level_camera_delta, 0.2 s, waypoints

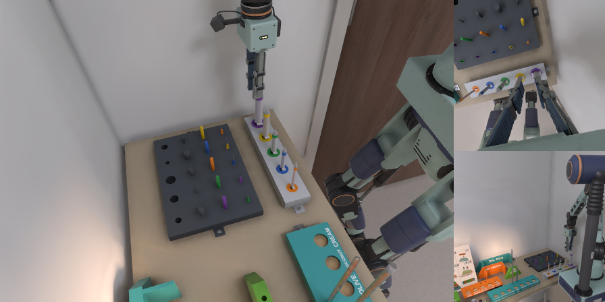R 43 453 617, 0 100 -1, -27 0 96, 28. Base. Camera 608, -5 75 66, 100 6 0

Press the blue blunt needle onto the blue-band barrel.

R462538427501500500500 B500500500
